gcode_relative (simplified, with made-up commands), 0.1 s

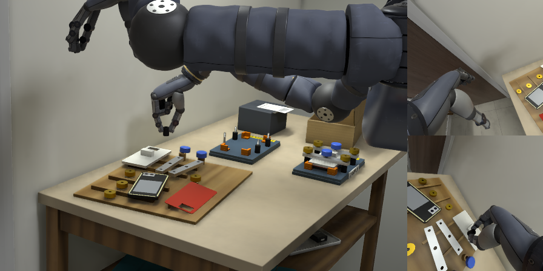R 625 -370 108, 0 0 -100, 95 30 0, 3, tips 15 33 124, 16 57 126, 7 45 63, -10 42 56, -22 42 51. L 611 -3 357, 0 0 -100, -100 0 0, 96, tips 15 12 123, 21 -106 124, 4 -106 125, -13 -107 122, -28 -104 102. Base. Camera 72 1142 578, 28 -92 -29, -95 -30 6

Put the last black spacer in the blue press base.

T1 G91 G1 X-9.5 Y-21.5 Z-0.1 A0.0 B-0.1 C-0.7 S0.0
